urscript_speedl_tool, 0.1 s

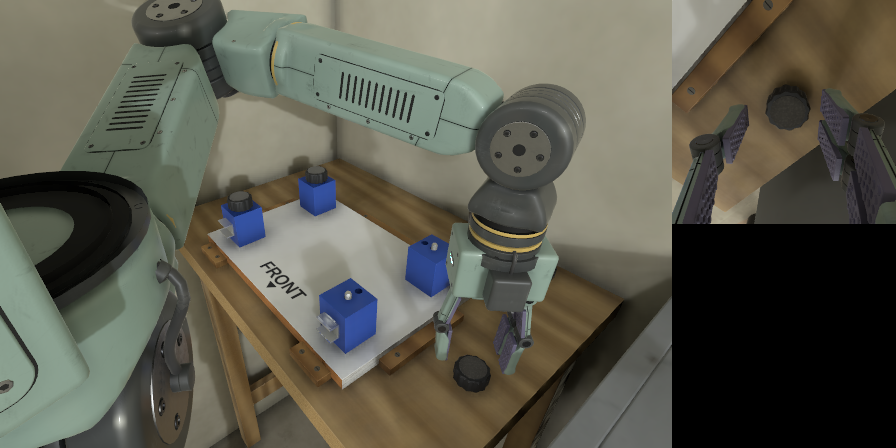R 148 360 303, -1 100 0, 100 1 -9, 56. Base. Camera 410, -1 54 84, 100 2 0

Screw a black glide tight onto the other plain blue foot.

speedl(in_tool([-0.004, 0.003, 0.005, -0.01, 0.04, -0.05]), a=5)
rq_move(135)
set_base([0.000, 0.000, 0.00])
